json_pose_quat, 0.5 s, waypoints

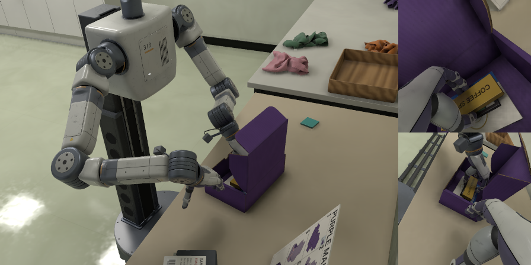R 474 -296 141, -18 -2 -98, 15 99 -5, 96, tips 15 -12 123, 21 106 124, 5 106 125, -13 107 122, -28 103 103. L 502 -48 44, 3 0 -100, -99 12 -3, 37, tips 16 -22 124, 23 -75 125, 7 -74 125, -10 -43 55, -22 -41 51. Base. Camera 984 -989 964, -47 67 -57, 84 54 -7
{"right": {"position": [0.474, -0.296, 0.141], "rotation": [0.088, -0.078, -0.993, 0.016], "gripper": 0.096, "thumb": [0.015, -0.012, 0.123], "index": [0.021, 0.106, 0.124], "middle": [0.005, 0.106, 0.125], "ring": [-0.013, 0.107, 0.122], "little": [-0.028, 0.103, 0.103]}, "left": {"position": [0.502, -0.048, 0.044], "rotation": [0.010, -0.662, 0.750, -0.010], "gripper": 0.037, "thumb": [0.016, -0.022, 0.124], "index": [0.023, -0.075, 0.125], "middle": [0.007, -0.074, 0.125], "ring": [-0.010, -0.043, 0.055], "little": [-0.022, -0.041, 0.051]}, "base": [0.000, 0.000, 0.000]}

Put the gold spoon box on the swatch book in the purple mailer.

{"right": {"middle": [0.004, 0.105, 0.126], "ring": [-0.013, 0.106, 0.121], "little": [-0.028, 0.104, 0.103]}, "left": {"position": [0.502, -0.048, 0.035], "rotation": [0.011, -0.662, 0.750, -0.011], "gripper": 0.036, "thumb": [0.016, -0.021, 0.124], "index": [0.023, -0.076, 0.125], "middle": [0.007, -0.075, 0.125], "little": [-0.021, -0.041, 0.051]}}
